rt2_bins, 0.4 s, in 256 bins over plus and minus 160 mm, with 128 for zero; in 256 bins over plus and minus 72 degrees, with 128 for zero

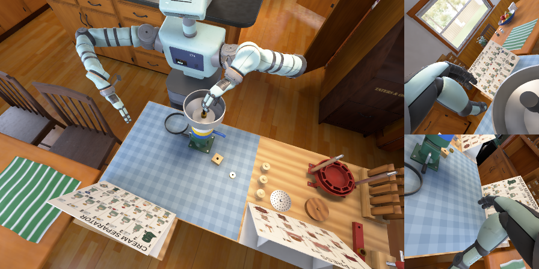R 498 -202 201, 0 0 -100, 58 81 0, 81, tips 13 -30 90, 18 108 91, 3 109 93. L 480 238 436, 24 -13 -96, -87 41 -28, 37, tips 13 -14 104, 20 -64 105, 5 -64 105. Base. Camera 877 321 970, -45 -12 -88, -32 95 3

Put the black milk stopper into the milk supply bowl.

0 128 128 128 128 128 128 1 128 128 128 128 128 128 128 128 128 173 161 146 117 104 139 136 128 128 128 128 128 128 128 128 128 128 128 128
